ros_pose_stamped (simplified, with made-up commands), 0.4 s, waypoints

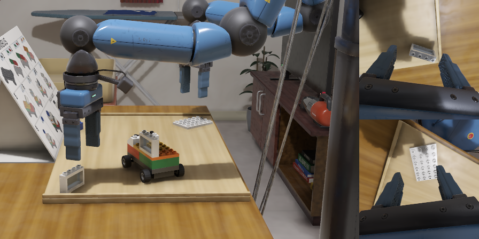R 274 -219 104, 0 0 -100, -60 80 0, 62. L 544 263 99, -1 0 -100, 36 93 0, 79. Base. Camera 450 1410 482, -8 -96 -27, -100 8 2
right_pose: {position: {x: 0.2735, y: -0.2192, z: 0.1042}, orientation: {x: 0.318, y: -0.948, z: 0.000, w: 0.002}}
right_gripper: {position: 0.0623}
left_pose: {position: {x: 0.5440, y: 0.2628, z: 0.0995}, orientation: {x: -0.182, y: -0.983, z: 0.000, w: 0.004}}
left_gripper: {position: 0.0795}
base: {forward: 0.0000, left: 0.0000, turn_left: 0.000}

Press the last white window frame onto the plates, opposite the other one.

right_pose: {position: {x: 0.2732, y: -0.2194, z: 0.1041}, orientation: {x: 0.318, y: -0.948, z: 0.000, w: 0.002}}
left_pose: {position: {x: 0.5671, y: 0.2712, z: 0.0813}, orientation: {x: -0.252, y: -0.968, z: -0.002, w: 0.002}}
base: {forward: -0.0001, left: -0.0001, turn_left: 0.000}
